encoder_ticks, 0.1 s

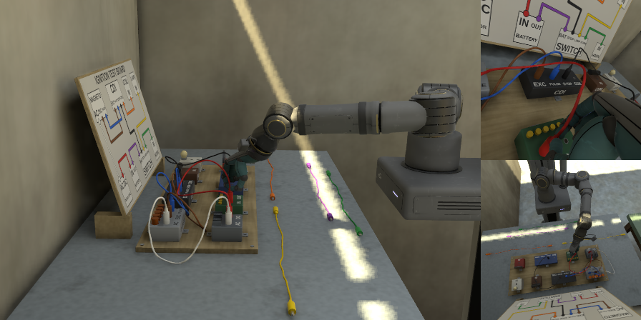R joints -76 85 -85 92 67 49 52, 568 137 72, 19 13 -97, 57 -82 0, 0, tips 15 30 90, 16 44 92, 6 38 53. Torso joints 519. Base. Camera 536 1353 470, 1 -97 -26, -100 -1 1
1183,3021,1084,3097,2812,2608,2634,0,15,30,90,16,44,92,6,38,53,519,0,0,2048

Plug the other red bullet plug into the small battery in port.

1186,3023,1086,3091,2809,2612,2638,0,16,34,87,17,44,87,5,37,58,519,0,0,2048
